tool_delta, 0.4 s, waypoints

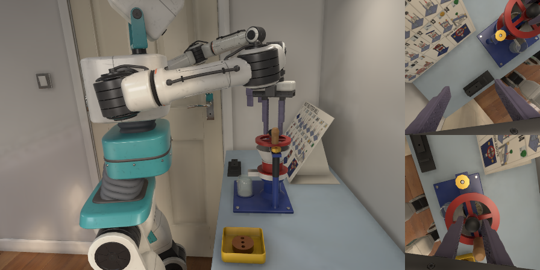R 227 247 880, 0 100 -1, 87 0 -50, 37. L 211 177 1099, 0 100 0, -60 0 -80, 90. Base. Camera 495, -2 27 96, 100 6 0

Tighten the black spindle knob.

R500500500500500500463 L500500500
